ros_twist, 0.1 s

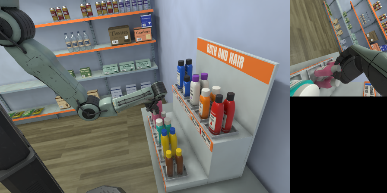R 563 -185 168, 34 -5 -94, 18 98 1, 20, tips 19 35 148, 32 75 150, 8 73 149, -14 52 67. Base. Camera -33 -722 748, 60 62 -50, 66 -74 -12

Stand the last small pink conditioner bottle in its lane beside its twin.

twist: {linear: {x: -0.009, y: -0.003, z: -0.012}, angular: {x: 0.00, y: 0.00, z: 0.00}}
gripper: {position: 0.004}
thumb: {thumb_x: -0.005, thumb_y: -0.011, thumb_z: 0.010}
index: {index_x: 0.000, index_y: 0.000, index_z: 0.000}
middle: {middle_x: -0.002, middle_y: 0.010, middle_z: 0.010}
ring: {ring_x: 0.000, ring_y: 0.000, ring_z: 0.000}
cmd_vel: {linear: {x: 0.000, y: 0.000}, angular: {z: 0.00}}
